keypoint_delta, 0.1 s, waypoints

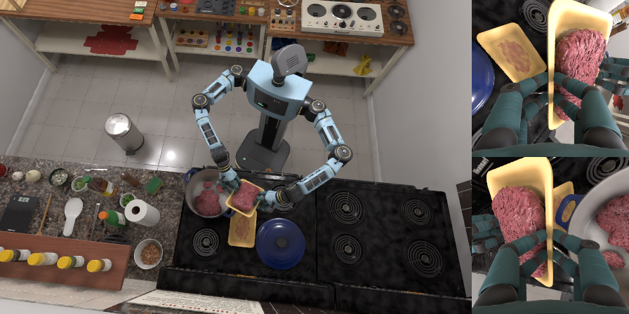R -17 1276 316, 32 72 -61, -85 50 16, 2, tips 19 -10 129, 19 8 130, -19 8 130, -19 -10 130. L 103 1275 250, -69 72 -6, -59 -51 63, 2, tips 19 10 130, 19 -8 130, -19 -8 130, -19 10 130. Base. Camera 1490, -1 93 37, 100 1 0

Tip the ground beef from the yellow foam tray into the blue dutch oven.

R500499500496503501504498500t500518491i500472482m500472482r500529482 L501499500503503497498498502t500481490i500528482m500528482r500470482 B504495497
